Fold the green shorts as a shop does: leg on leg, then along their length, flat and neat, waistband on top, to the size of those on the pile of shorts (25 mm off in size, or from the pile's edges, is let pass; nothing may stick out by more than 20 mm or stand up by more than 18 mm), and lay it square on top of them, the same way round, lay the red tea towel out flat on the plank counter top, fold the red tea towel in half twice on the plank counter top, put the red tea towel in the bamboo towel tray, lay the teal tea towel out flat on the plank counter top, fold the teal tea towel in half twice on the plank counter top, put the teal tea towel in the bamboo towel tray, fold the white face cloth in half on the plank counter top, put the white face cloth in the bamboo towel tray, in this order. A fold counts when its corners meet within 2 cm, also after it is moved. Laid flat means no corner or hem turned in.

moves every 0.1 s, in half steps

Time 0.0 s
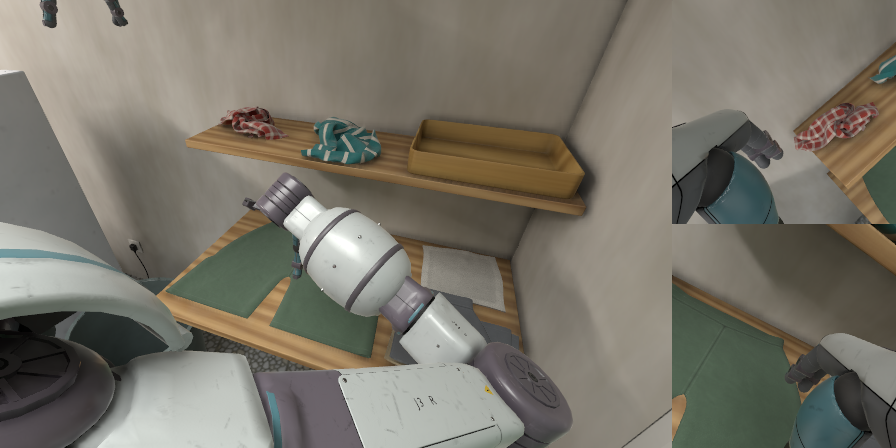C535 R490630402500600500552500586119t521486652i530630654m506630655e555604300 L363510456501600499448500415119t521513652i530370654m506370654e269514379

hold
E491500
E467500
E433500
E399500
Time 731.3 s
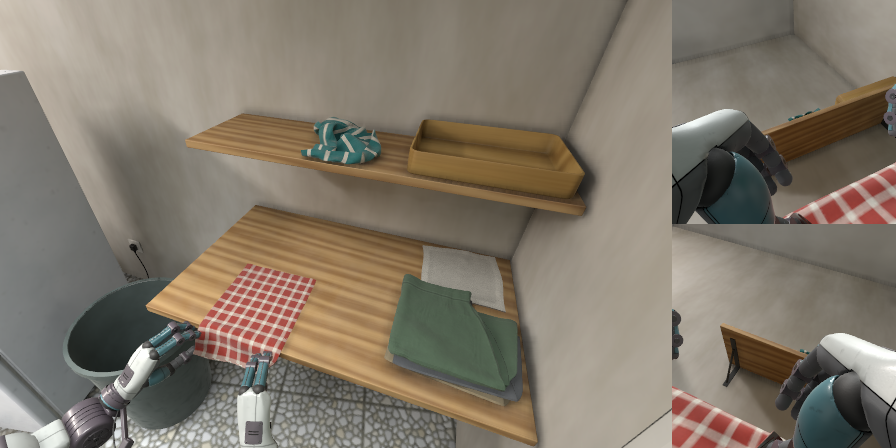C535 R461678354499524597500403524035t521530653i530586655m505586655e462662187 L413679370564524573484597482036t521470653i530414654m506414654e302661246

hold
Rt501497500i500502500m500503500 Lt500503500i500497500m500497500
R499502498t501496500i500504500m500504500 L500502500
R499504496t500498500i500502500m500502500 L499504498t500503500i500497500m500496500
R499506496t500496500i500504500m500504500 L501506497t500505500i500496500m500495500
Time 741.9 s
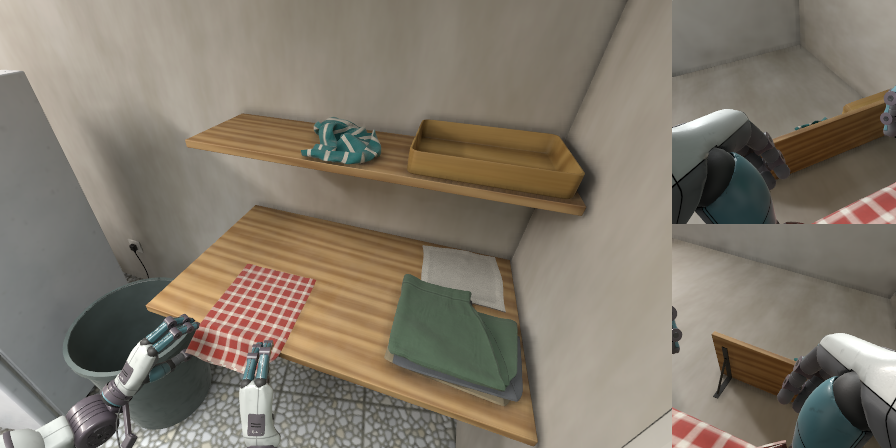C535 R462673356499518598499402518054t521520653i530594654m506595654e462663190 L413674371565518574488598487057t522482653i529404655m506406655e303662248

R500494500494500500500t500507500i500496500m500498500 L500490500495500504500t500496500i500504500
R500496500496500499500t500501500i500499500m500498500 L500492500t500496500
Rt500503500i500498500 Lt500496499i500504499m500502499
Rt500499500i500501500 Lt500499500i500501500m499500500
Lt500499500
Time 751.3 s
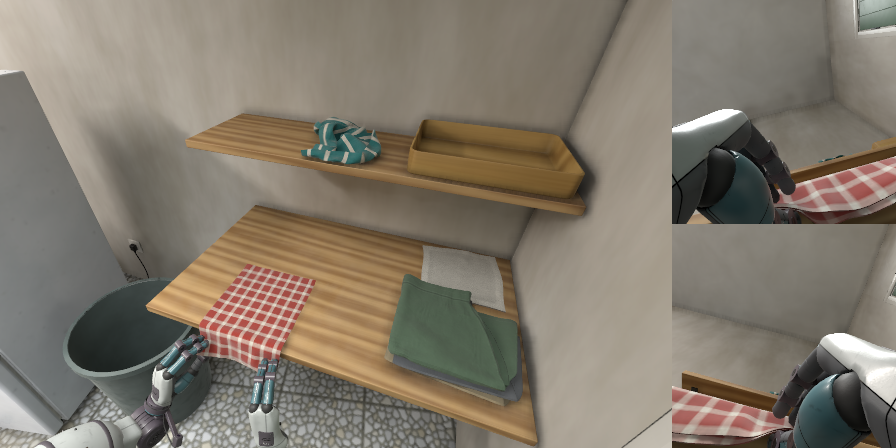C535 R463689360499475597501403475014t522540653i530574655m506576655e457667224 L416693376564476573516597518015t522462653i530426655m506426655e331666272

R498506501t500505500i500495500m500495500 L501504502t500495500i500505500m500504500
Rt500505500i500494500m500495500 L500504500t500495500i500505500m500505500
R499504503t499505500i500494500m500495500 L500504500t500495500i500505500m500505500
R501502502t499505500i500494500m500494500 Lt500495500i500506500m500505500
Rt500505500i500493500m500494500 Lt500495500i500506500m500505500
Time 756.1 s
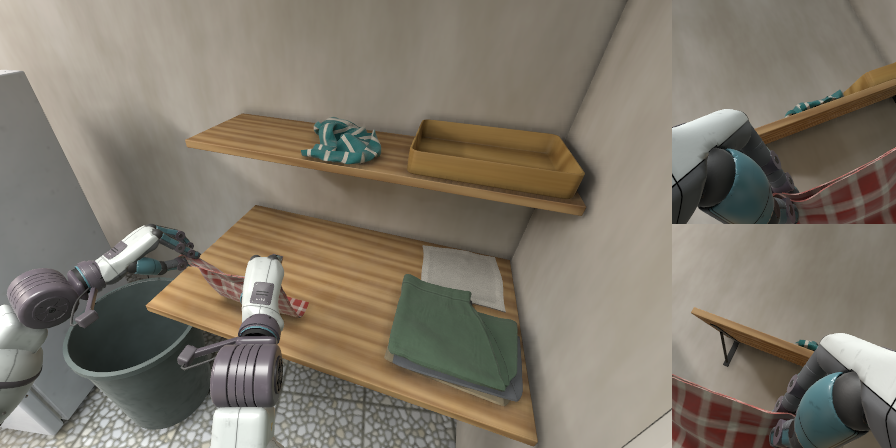C535 R467618371491565576514426566000t521547655i530565656m505562654e473664217 L420619387557564552470574440000t522454654i531436655m506439654e319665270

R503428508482500504500 L502428506483500506500
R502428506481500507500 L502428506481500507500
R502430506481500507500 L500430506481500507500
R501436504483500506500 L499436504483500506500
R501442504484500503500 L501442504487500505500
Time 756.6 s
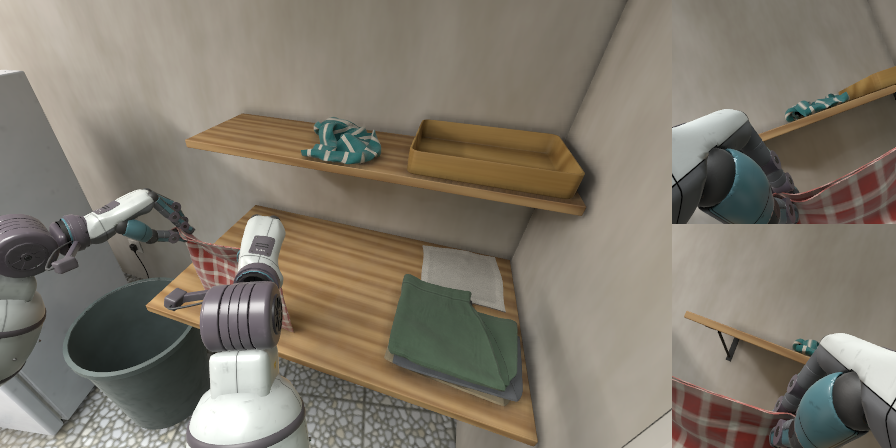C535 R467600372487575565518438576000t521548655i530565656m505562654e480660240 L420601388553574541466563430000t522454654i531436655m506439654e328661291

R501454502488500502500 L501454502489500504500
R501466502492500503500 L500468500491500503500
R500484500 L500484500
R500492500
hold
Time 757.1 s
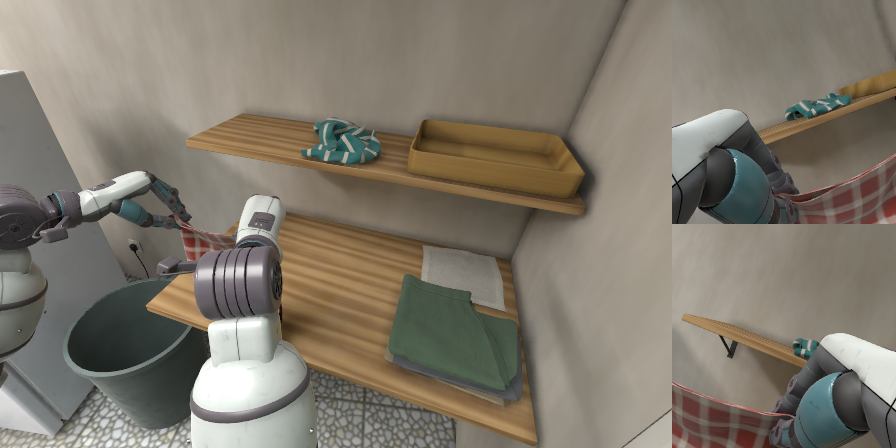C535 R467593372486579560519443580000t521548655i530565656m505562654e483656250 L420594388551578536465557426000t522454654i531436655m506439654e331658301

L500498500
hold
hold
hold
L501500502
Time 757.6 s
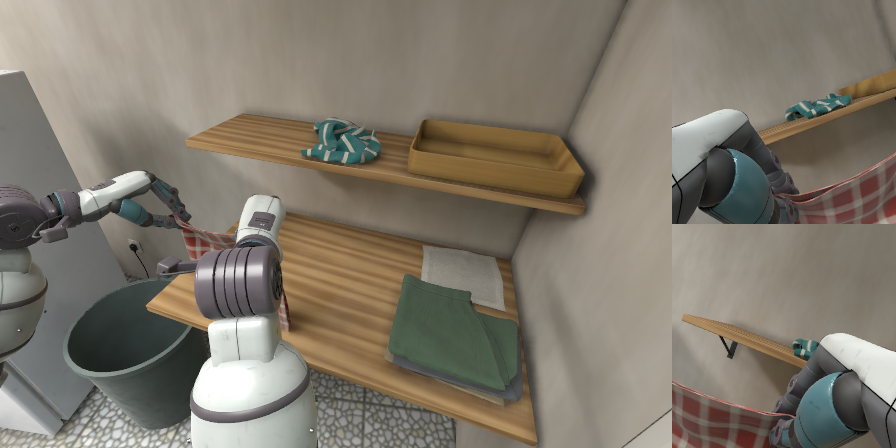C535 R467593372486579560519443580000t521548655i530565656m505562654e483656250 L420594388551578536465557426000t522454654i531436655m506439654e331658301

hold
hold
hold
hold
hold
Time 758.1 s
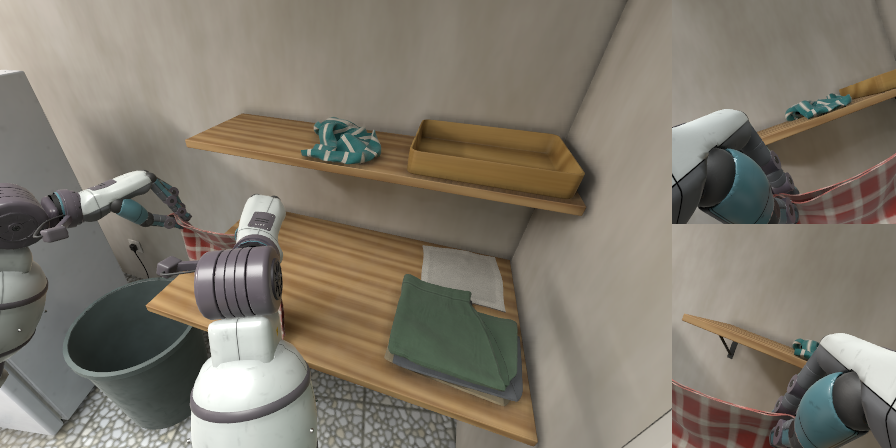C535 R467593372486579560519443580000t521548655i530565656m505562654e483656250 L420594389551578536465557426000t522454654i531436655m506439654e331657301

hold
hold
hold
hold
hold
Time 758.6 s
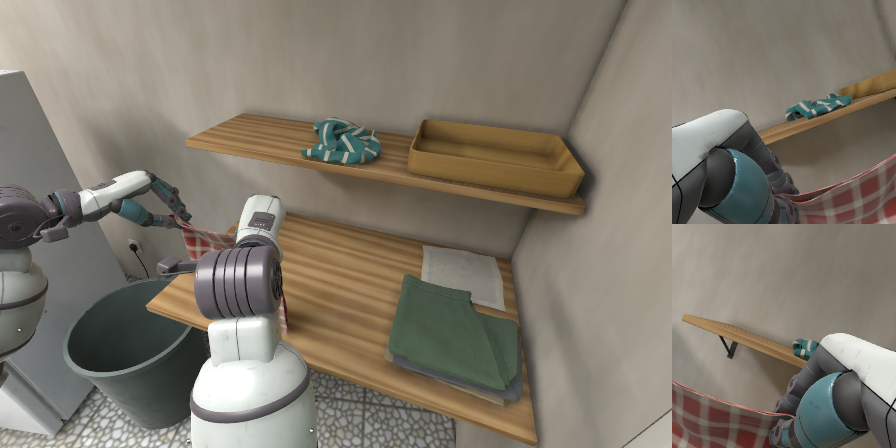C535 R467593372486579560519443580000t521548655i530565656m505562654e483656250 L420594389551578536465557426000t522454654i531436655m506439654e331658301

hold
hold
hold
hold
hold
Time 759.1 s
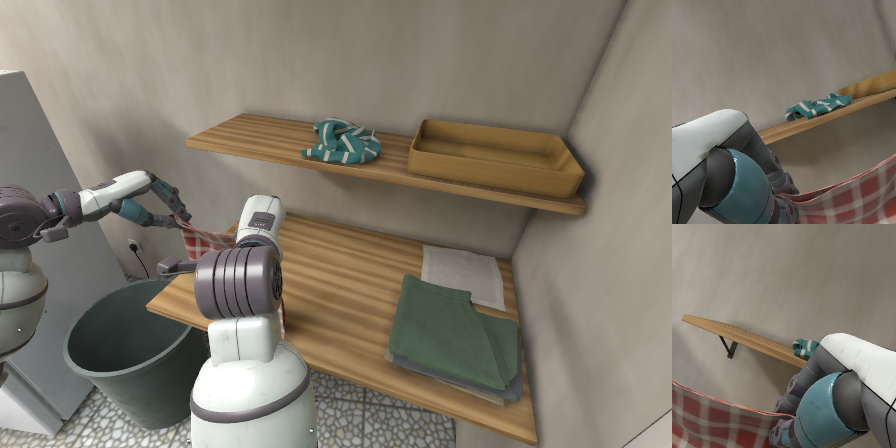C535 R467593372486579560519443580000t521548655i530565656m505562654e483656250 L420594389551578536465557426000t522454654i531436655m506439654e331658301

hold
hold
hold
hold
hold
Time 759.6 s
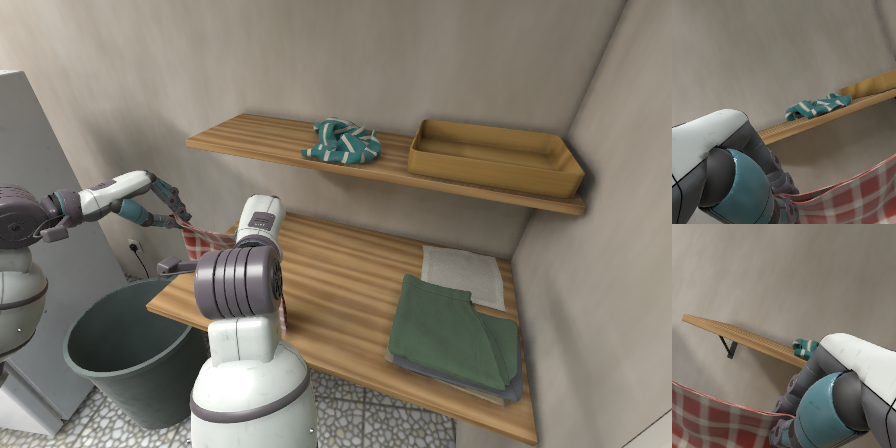C535 R467593372486579560519443580000t521548655i530565656m505562654e483656250 L420594389551578536465557426000t522454654i531436655m506439654e331658301

hold
R500502500 L500502500
R502510499 L500510500
R502520499 L500520500
R503528503 L499528504
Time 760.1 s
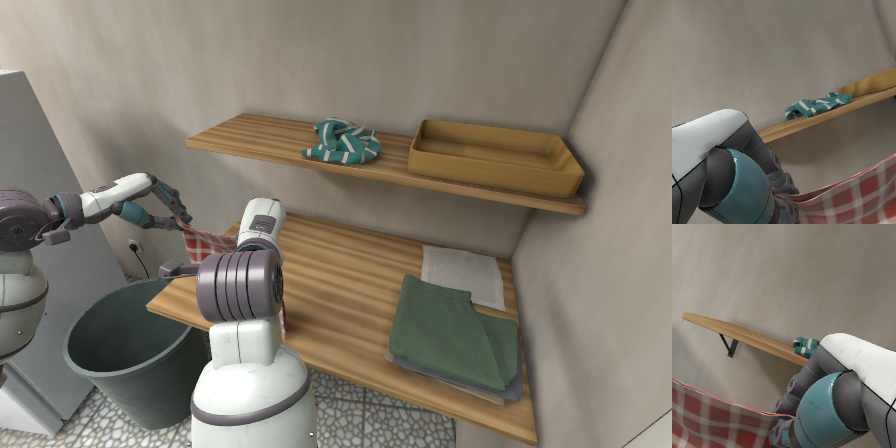C535 R467595372486579560519443580000t521548655i530565656m505562654e483657248 L420596389551578536465557426000t522454654i531436655m506439654e331658300

R505530509 L501532510
R510530524 L507530525
R513528538 L513528538
R517526547 L517524547
R517524549 L517522549
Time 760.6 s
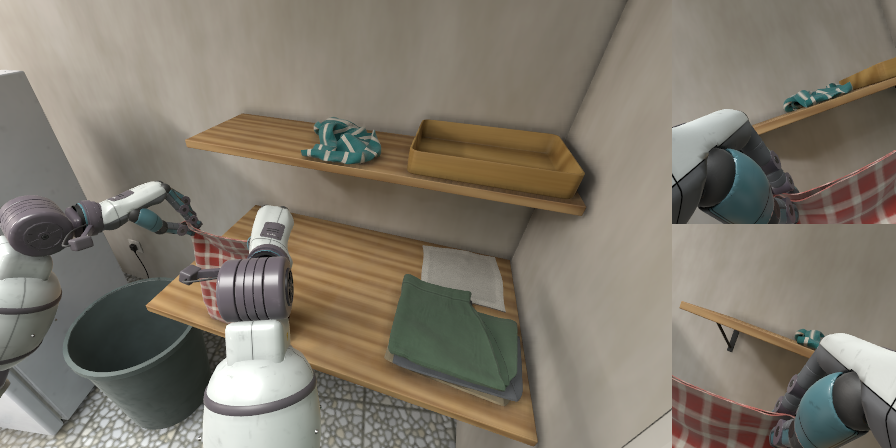C535 R470603379486579560519443580000t521548655i530565656m505562654e482657247 L422604396551578536465557426000t522454654i531436655m506439654e330659299

R517520547 L515520548
R514518546500500500500 L514520546
R514520546 L514520546
R517520547 L517518547
R518522547 L517520547
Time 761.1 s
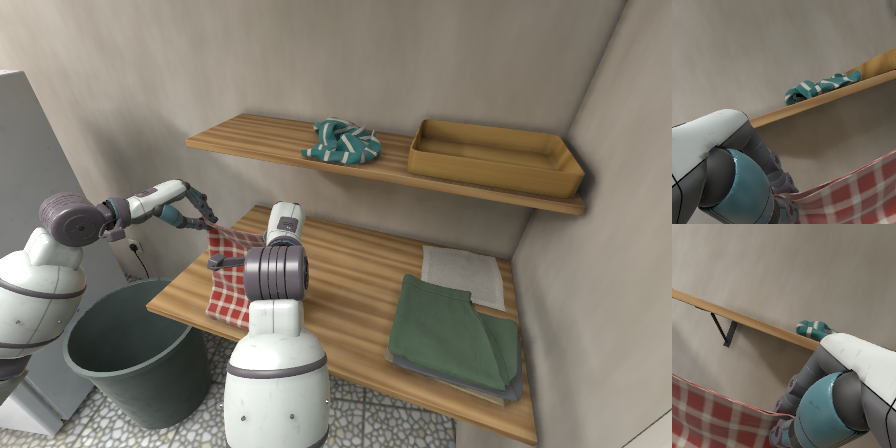C535 R473607390486579559519443580000t521548655i530565656m505562654e483655252 L426608407551578536465557426000t522454654i531436655m506439654e333657304

R516522545 L516524545
R515526543 L515524543
R515526543 L515524543
R515524543 L515526543
R515526542 L515528543e497488520
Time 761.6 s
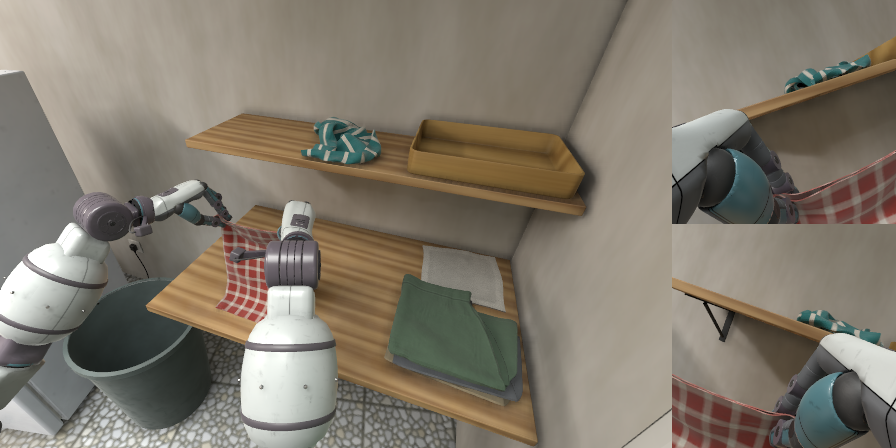C535 R478614403485579559519443580000t521548655i530565656m505562654e483653257 L431615420551578536465557426000t522454654i531436655m506439654e335655308

R515530542 L513528544e480482528
R515530542 L511528543e482484527
R513530542 L513530542
R514532540 L514532540
R515534537 L515534537
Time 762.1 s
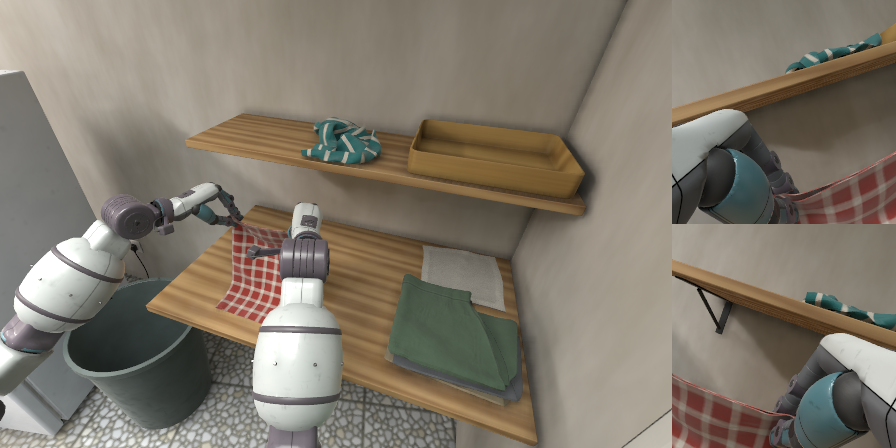C535 R482622414485579559519443580000t521548655i530565656m505562654e484652262 L435623431551578536465557426000t522454654i531436655m506439654e334651314

R514536535 L513536536
R510536535 L511534537
R509538533 L510538535
R508538529 L510538528
R509534525 L508534523
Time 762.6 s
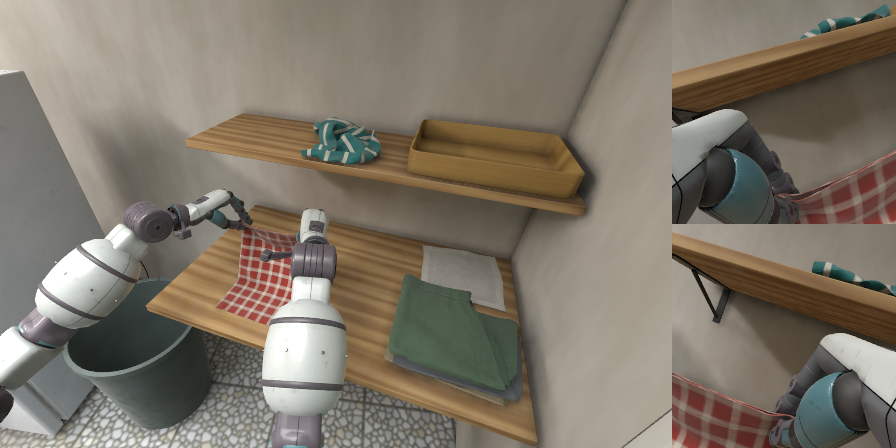C535 R485632423486579559519443580000t521548655i530565656m505562654e483650265 L438633440551578536465557426000t522454654i531436655m506439654e336650317

R506526517 L506524517
R504518511 L505520513
R502508506
hold
hold
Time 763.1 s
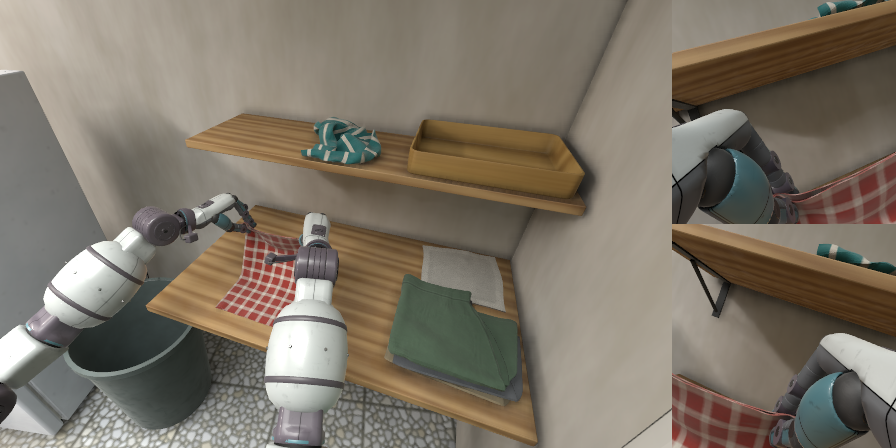C535 R486636426486579560519443580000t521548655i530565656m505562654e483650266 L439637442551578536465557426000t522454654i531436655m506439654e337649318

hold
hold
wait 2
R500508500 L500508500
R500518500502500499500 L500518500502500499500
R499528498504500499500 L499528498504500499500
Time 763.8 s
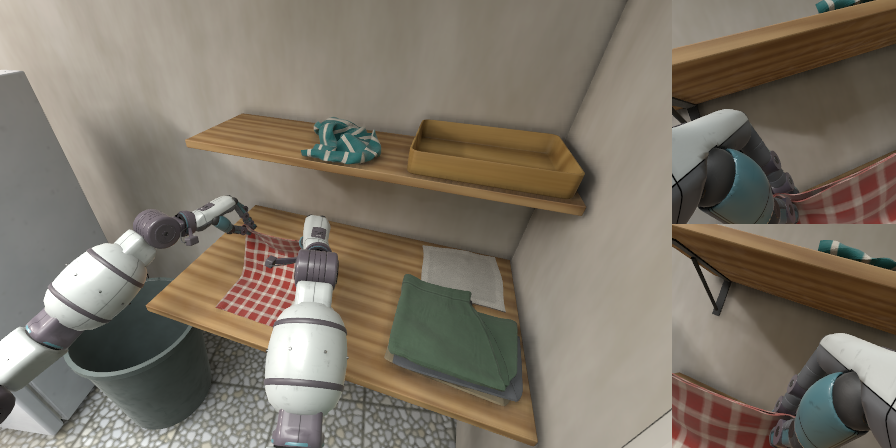C535 R486638426486579560519443580000t521548655i530565656m505562654e483650266 L439639442551578536465558426000t522454654i531436655m506439654e337649317

R499530496506500498500 L497530499504500499500
R497528492506500498500 L495528493506500498500
R495524485508500497500 L495524485508500497500
R491518474509500497500 L492518471509500497500
R486514460511500496500 L487514462511500496500
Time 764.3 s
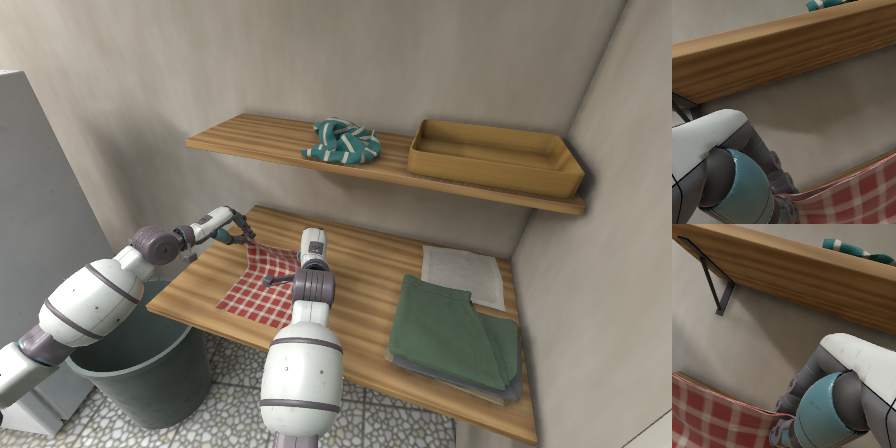C535 R485645422488575565518437576000t521548655i530565656m505562654e481654259 L437646438553574541466563430000t522454654i531436655m506439654e334653311

R485514458511500496500 L485516458511500496500
R487518462509500497500 L487518462509500497500
R489524468508500497500 L491522467509500497500
R489528470508500497500 L491528469509500497500
R489530470509500497500 L491530469509500497500
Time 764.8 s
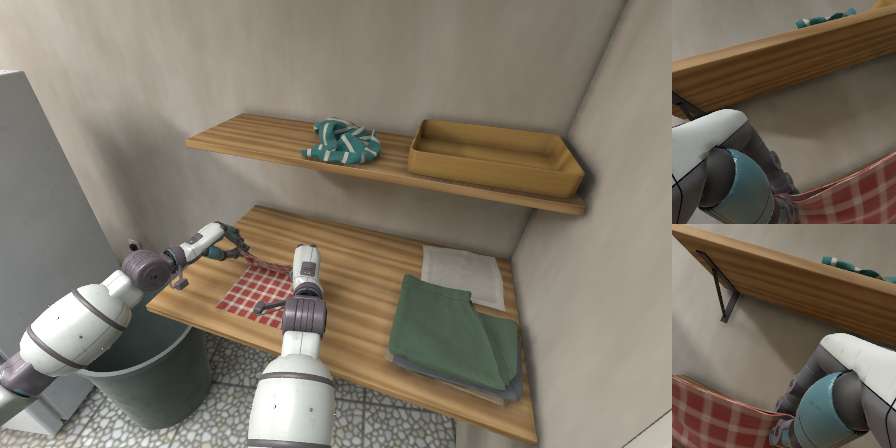C535 R482650413490569571516430570000t521548655i530565656m505562654e478659247 L434651429555568548469570436000t522454654i531436655m506439654e328658300

R489528470510500499500 L489528470508500497500
R489526470508498499500 L489528470508500497500
R489528470508498497500 L489530470508500497500
R489530470508500497500 L490530472508502497500
R490530472508500497500 L490528472508502497500
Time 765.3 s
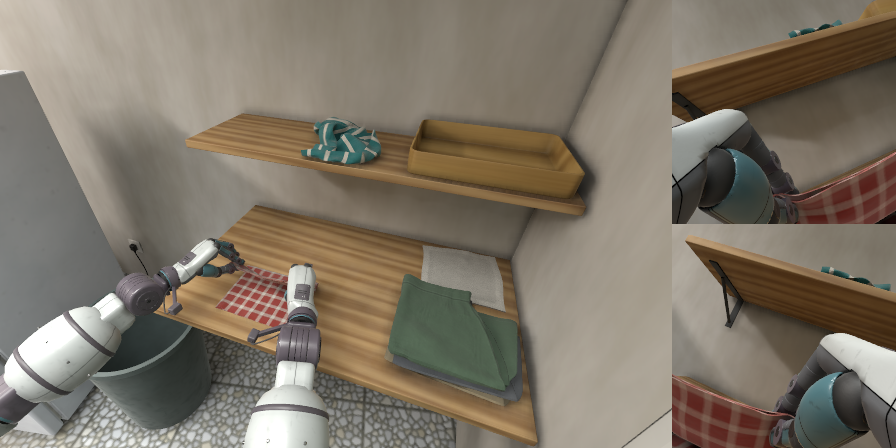C535 R479657405491564576514425565000t521548655i530565656m505562654e477661236 L432658422557563553470575442000t522454654i531436655m506439654e323661291

R490528472508500497500 L490528472508500497500
R491530474506500498500 L492530471506500498500
R491528474506500498500 L493528475506500498500
R493524479506500498500 L493524479506500498500
R494520483504500499500 L494520483504500499500
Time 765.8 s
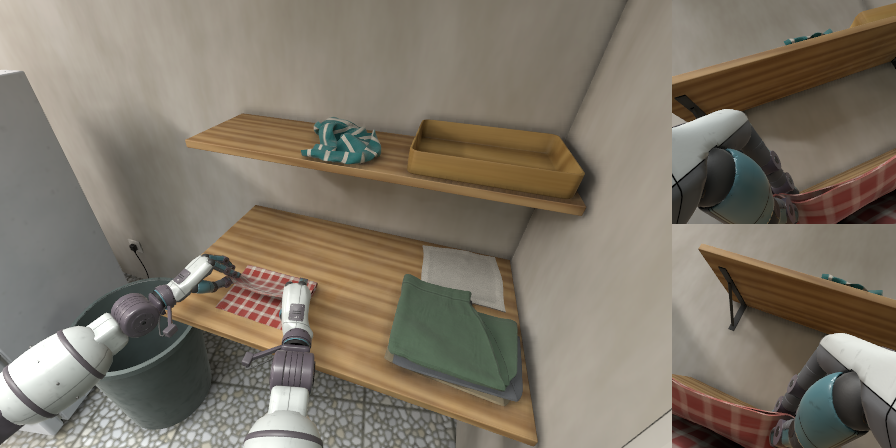C535 R477664399493560580512421560000t521548655i530565656m505562654e476663228 L429665415558559556472579446000t522454654i531436655m506439654e318662284

R496514489504500499500 L496514489504500499500
L498506494
R499504498
R500500500
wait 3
R499502498 L499504498
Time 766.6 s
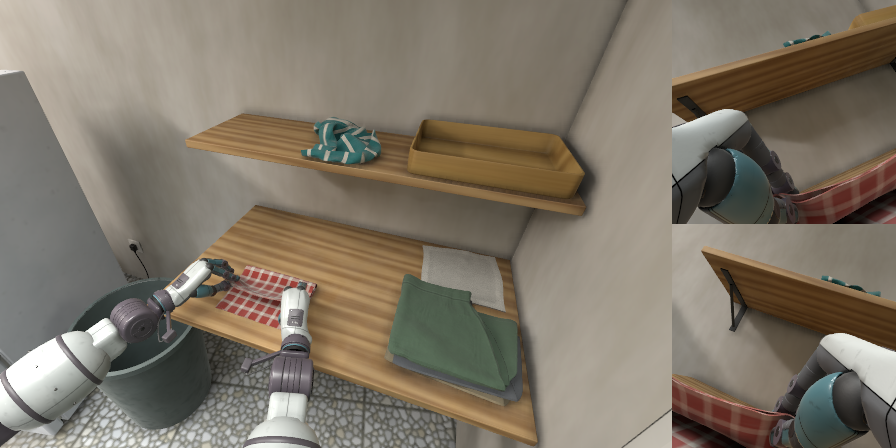C535 R476665398493559580512420559000t521547655i530565656m505562654e476663226 L429666414558558557472580447000t522454654i531436655m506439654e317662283

R498506494 L498508494
R496510489 L497512491
R495512487 L495512487
R494514483 L494514483
R493516481 L493516481
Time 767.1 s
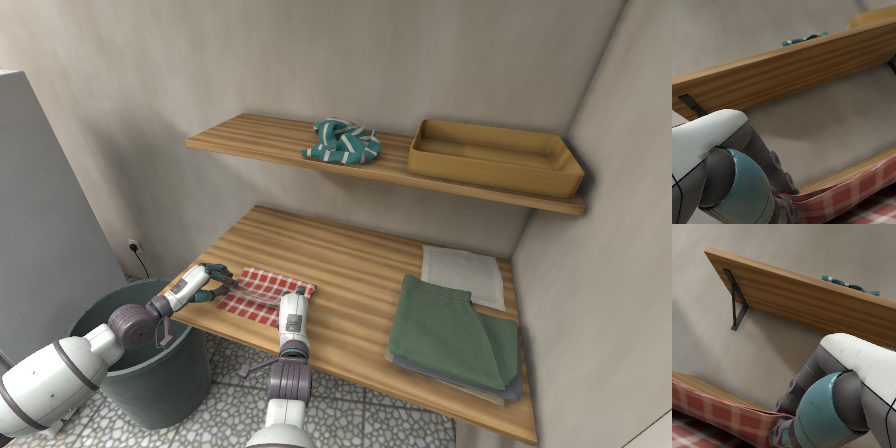C535 R475667395493559580512420559000t521547655i530565656m505562654e475663223 L428669412558558557472580447000t522454654i531436655m506439654e316662280

R493516479 L495516479
R493514479 L495514479
R493512481502500499500 L493512479502500499500
R493512481 L494508483
R495510485 L495508485
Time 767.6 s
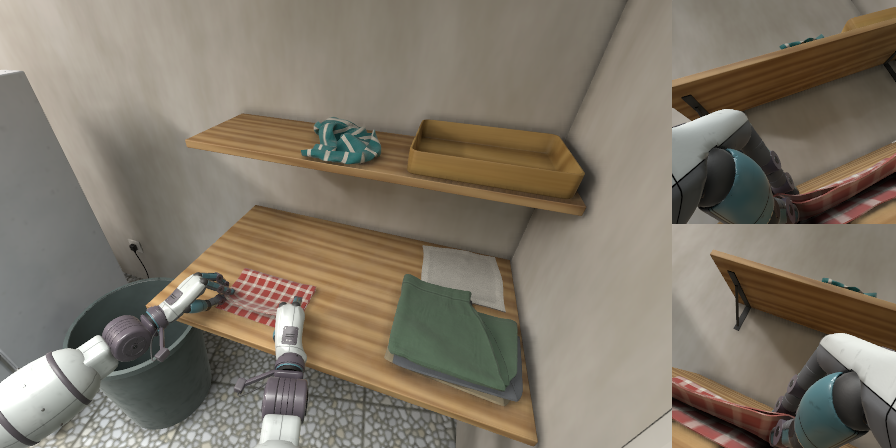C535 R474671390493558581511420559000t521547655i530565656m505562654e474664217 L426672406558558558472580447000t522454654i531436655m506439654e314663275

R497506491 L497506491
R499502496 L498504494
hold
hold
hold
R500498500t502521493i499485495m501496498 L501498502t502480493i498513495m500504498
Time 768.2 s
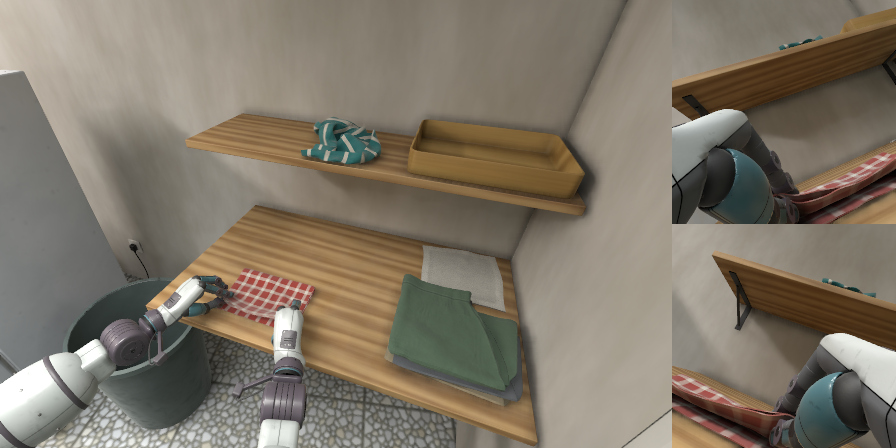C535 R473672389493558581511420559000t521547655i530565656m506562654e474664216 L426673405558558558472580447000t522454654i531436655m506439654e314663273

R500496500t501515495i499490496m501498498 L501496502t501486496i499508497m500501499
R501494502t500504498i500500499m500504500 L501494502t500496498i500495500m500494500
R501494502i500501500m500502501 L501496502t500495499i500497500m500495501
R501494502t500503498i500508501m500505501 L501496502502500499500t501498499i500492500m500492501
R499494503t501506498i500505499m500501500 L501494502t501495499i500494499m500497500
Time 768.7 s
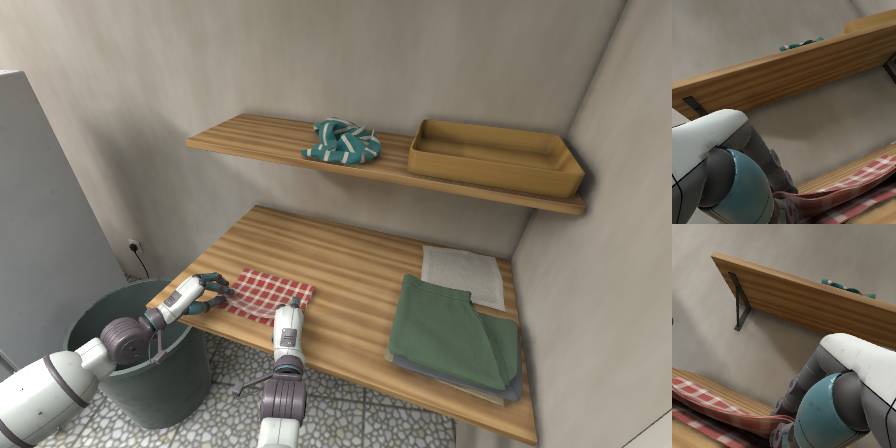C535 R473671389493558581511420559000t520546654i530565655m506566655e473664216 L426672405558557558473581448000t520454654i530434656m506433655e314663274

R499494503502500499500t501503498i500508498m500504500 L503494501t501499499i500491497m500496500
R501494502t501503499i500508499m500501500 L503494501t501500499i500496498m500499500
R501496502t501498500i500508498m500504500 L501496502t500505500i500497500m500496500
R501494502t500496501i500502500 L501494502i500500501
R501496502t500492501i500501500m500506500 L501494502t500507500i500497501m500494500
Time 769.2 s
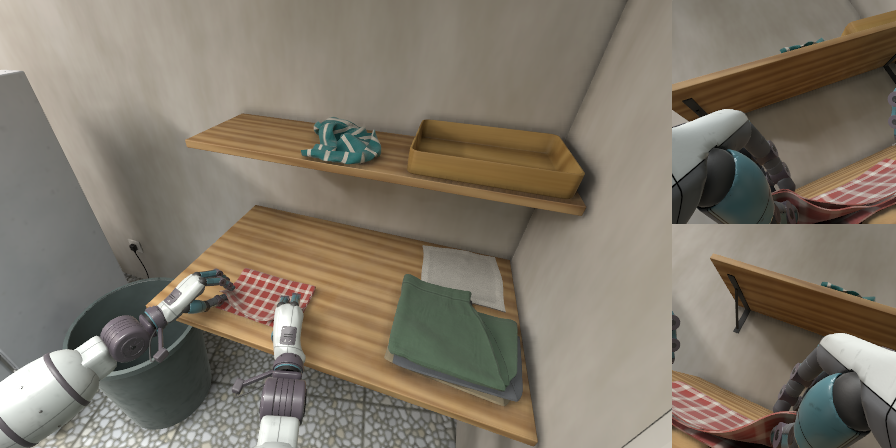C535 R473669390493558581511419558006t521546653i530575654m506571654e473664217 L427670406558557558473581448008t521456653i530427654m506428654e314663274

R501496502t500490500i500503501m500508500 L500494500t500508500i500494500m500492500
Rt500489500i500507500m500510500 Lt500510500i500491500m500490500
R500498500t500490500i500508500m500510500 Lt500509500i500492500m500492500
hold
hold
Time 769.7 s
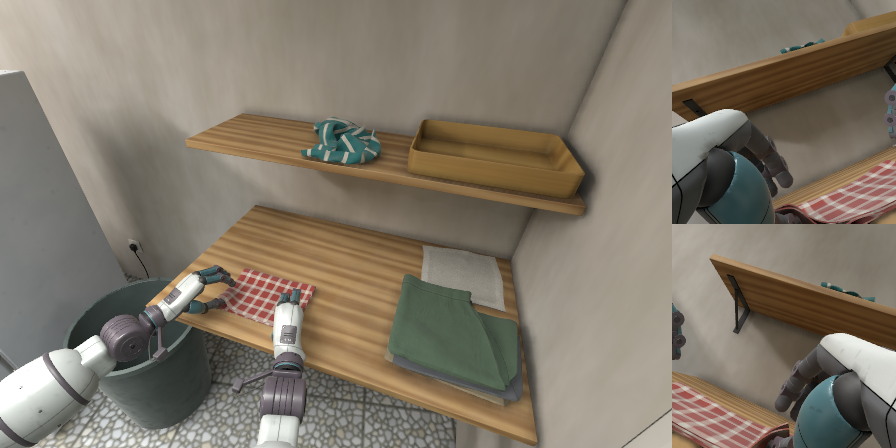C535 R473669390493558581511419558031t521532653i530584654m506584654e473664217 L426670406558557558473581448031t521468653i530416654m506416654e314663274

hold
R499500496 L499500498
R497500492t500499500i500501500 L498500494t500501500i500499500m500499500
R496500489 L496500489
R495498487t500498500m500501500 L495498485m500499500
R494498483t500499500 L494498483
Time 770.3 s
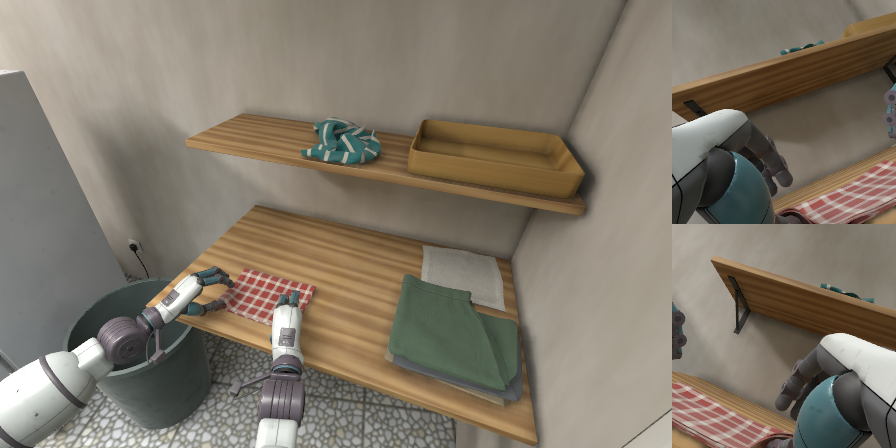C535 R472669388493558581511419558033t521531653i530585654m506585654e473664215 L426669404558557558473581448033t521469653i530415654m506415654e314663272

R493498481 L493498481
R493498479498500501500 L495500479498500501500
R493496479 L495498479
R493496479496500501500 L493498479496500501500
R493498481494500502500 L493498479494500502500
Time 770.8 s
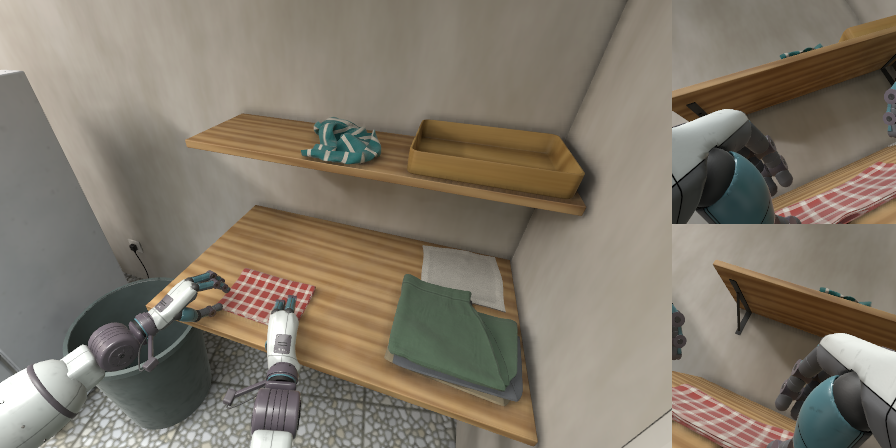C535 R471668382493559580512420559034t521531653i530585654m506585654e471665210 L424669399558558557472580447033t521469653i530415654m506415654e312664267

R494494483494500502500 L494494483494500502500
R495494485492500503500 L495492487492500503500
R497488491491500503500 L497488491491500503500
R498484494491500503500 L499486492489500504500
R499486496492500503500e486504503 L498486494491500503500
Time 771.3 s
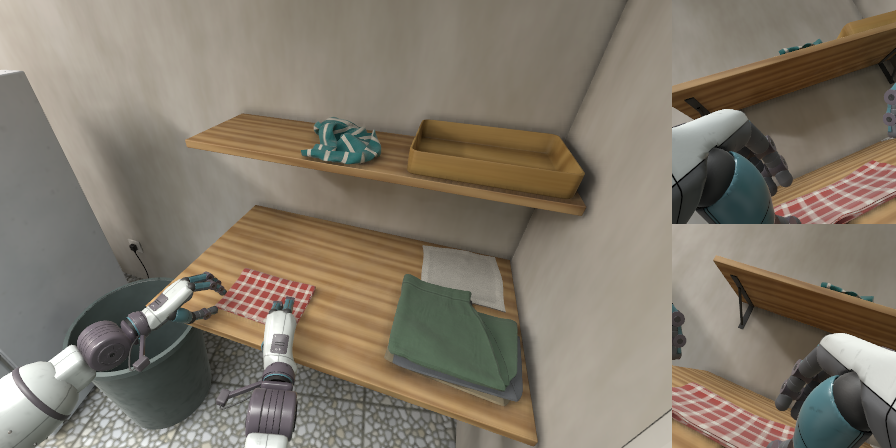C535 R469666379491564576514425565034t521531653i530585654m506585654e468665208 L423667395556564552470575441033t521469653i530415654m506415654e313665263

R499490496494500502500e486502503 L499488496494500502500
R499494498496500501500
hold
hold
hold
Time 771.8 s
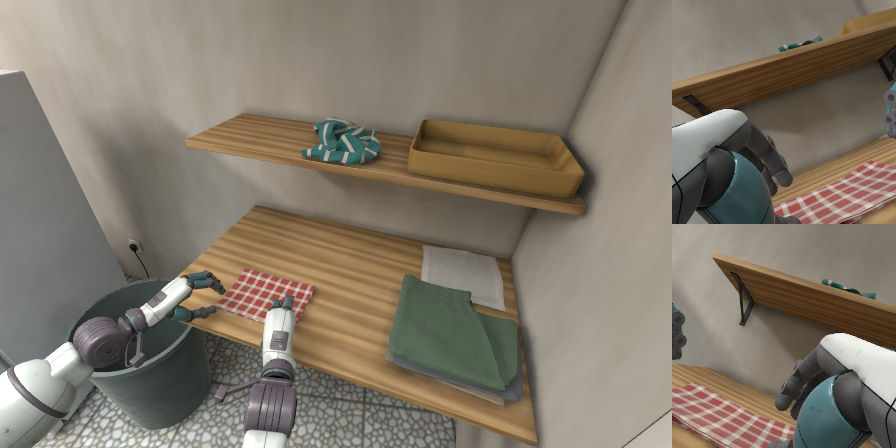C535 R469664378491567574514427567034t521531653i530585654m506585654e466665208 L423665395556566551470573439033t521469653i530415654m506415654e314665263

R503496509496500501500 L503496509496500501500
R507492521491500503500 L505494521491500503500
R512490534485500505500 L510490535485500505500
R514494540481500507500 L515492542481500507500
R513492544477500506500 L516492545477500508500e543500555
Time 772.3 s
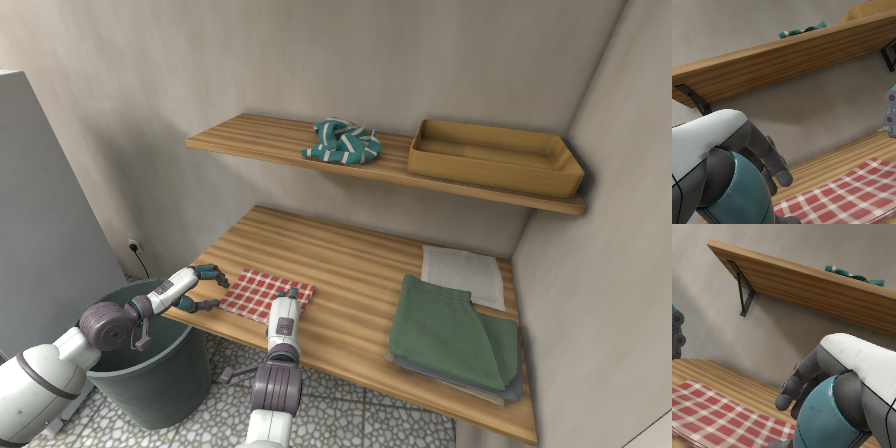C535 R471663384488573568517434573034t521531653i530585654m506585654e467665217 L425664400554572544467566433033t521469653i530415654m506415654e318665270

R513494544474498505500e527492571 L515494543476500510500
R510496541476496498500e541486568 L517496536483504519500
R506500536479494488500 L521498531491508524500
R497506533480492484500 L524504526495508527500
R494508532479492482500 L524508521495508527500
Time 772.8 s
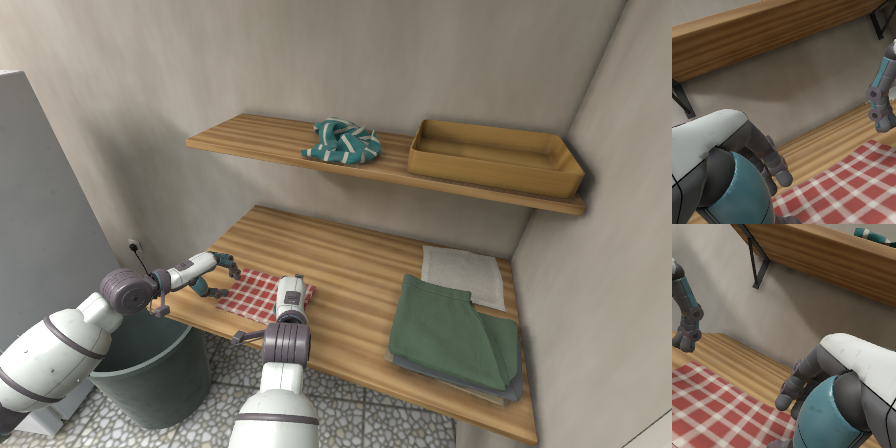C535 R473664394490585551511450586034t521531653i530585654m506585654e474662234 L429665409542585532454550427033t521469653i530415654m506415654e326662287

R495512529479490482500 L526512519495510529500
R497516527480490484500 L525516517495510529500
R497518520483492487500 L519518512495508523500
R496520514486494490500 L512520509498506518500
R498522507492498494500 L504520505
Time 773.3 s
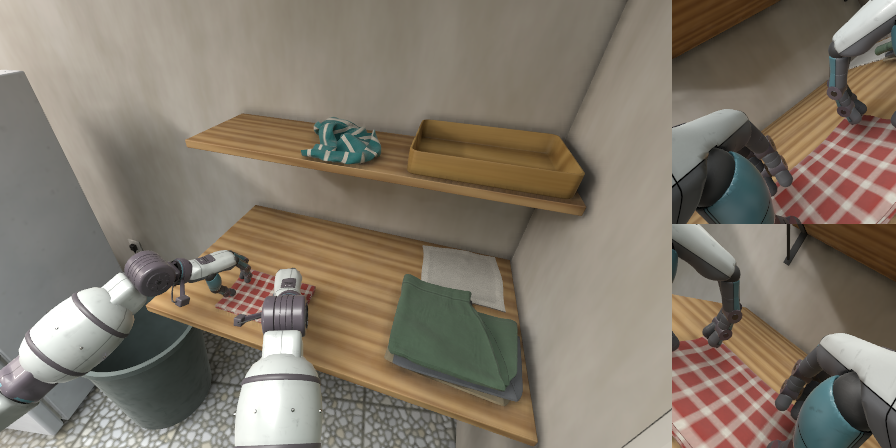C535 R472669399499593535499465593034t521531653i530585654m506585654e480658246 L434670412524593526439536429033t521469653i530415654m506415654e329658299

R499518504 L501518504499500503500
R498514501 L502514499498500501500
hold
hold
hold
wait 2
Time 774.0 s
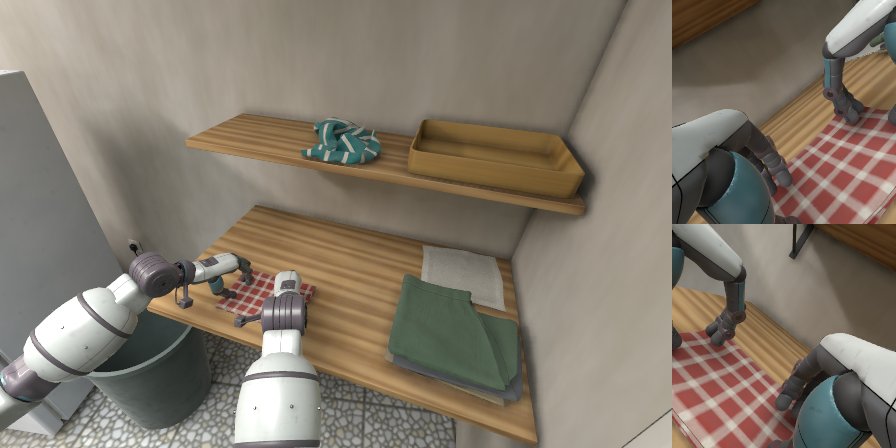C535 R472671400499594534499466594034t521531653i530585654m506585654e480658247 L434672413523594526438534429033t521469653i530415654m506415654e330658300

hold
R500502500 L500502500
R500504500 L500504500
R500504500 L500504500
R500504500 L500504500
R500504500 L500504500
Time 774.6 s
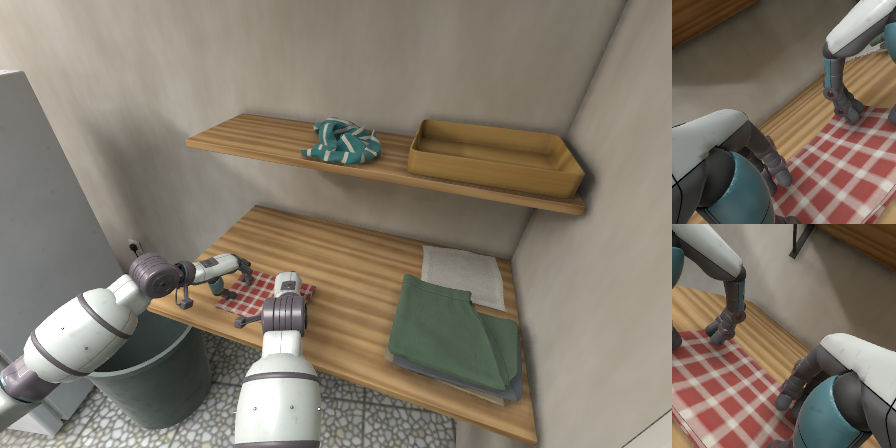C535 R472672400499594534499466594034t521531653i530585654m506585654e479658246 L434673413523594526438534429033t521469653i530415654m506415654e330658300

R500506500 L500506500
hold
Rt501499500
hold
Lt500501500
Rt501498501 Lt500501501
hold
Lt501502501
R499504496t501497500 L499502496
R496504489 L496502489
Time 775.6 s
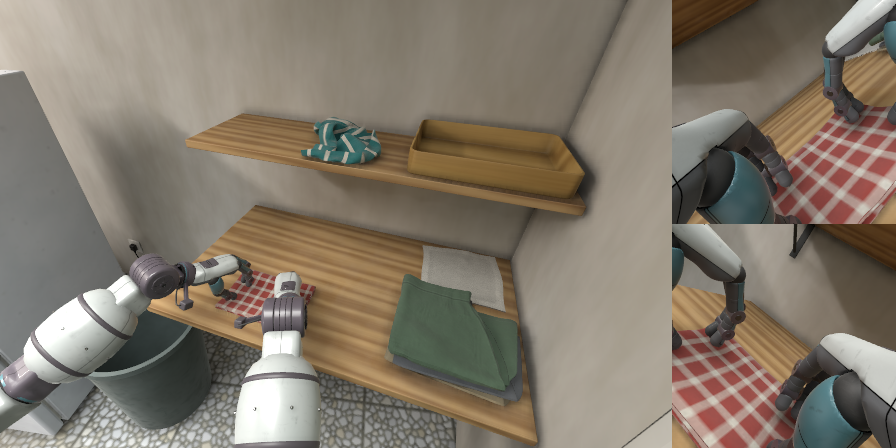C535 R472672399499594534499466594033t521532653i530585654m506586654e479658246 L434673412523594526438534429033t521469653i530415654m506415654e330658299

R493504479 L493502479
R491502474t501496501 L491502474
R488504466 L489502468t500504500
R487504462t500496501 L487502464
R489504462t500496501 L487502462
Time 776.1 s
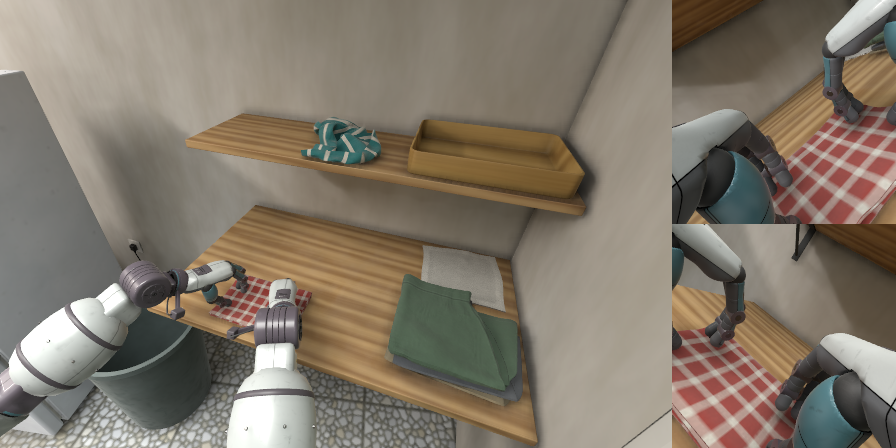C535 R470672392499594535499465594033t522532653i530585654m506585654e478660239 L432673405523594526438534429033t521469653i530415654m506415654e326660294

R489504462t500495501 L487502462
R487504462 L487502462
R486504460 L487502462t500504501
R487504464t500495501 L488502466
R489504468 L489502470
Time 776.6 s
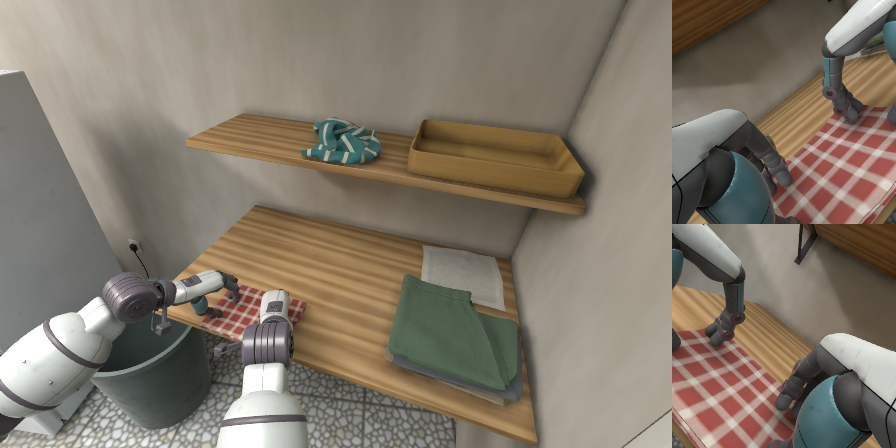C535 R466672383499594535499465594034t521531653i530585654m506585654e477662231 L428673396523594526438535429034t521469653i530415654m506415654e322662286

R491506475 L492502477
R494506483 L494504483
R497506491 Lt501503500
hold
hold
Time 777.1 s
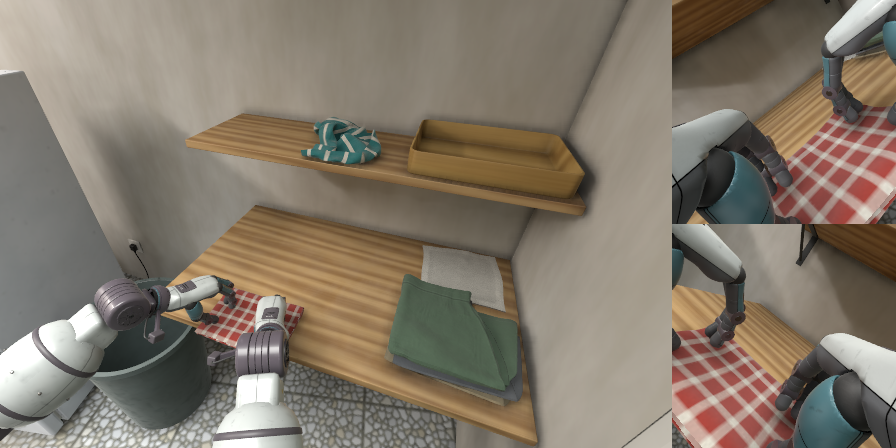C535 R465672379500594535499465594034t521531654i530585654m506585654e477663227 L427673392523594526438534429034t521470653i530415654m506415654e320662283

Lt501503501
L498502501
R499504498
R499504496 L499502498
R498506494t501495500 L498502494
R497504492 L497502492
R497504492 L498504494
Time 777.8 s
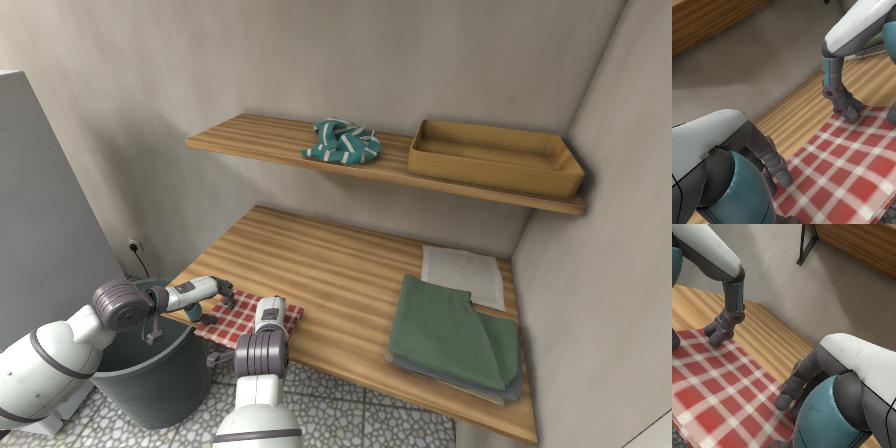C535 R465672378500594534499466594034t521531653i530585654m506585654e477663226 L427673391523594526438534429034t522469653i530415654m506415654e320663282

R498504494 L499504496
Lt500504500
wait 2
Rt500497501 L500502500
R497504499i500501500m500501500 L500500500t500506501i500499500m500499500
R497492499502500499500 L499490498501500497500
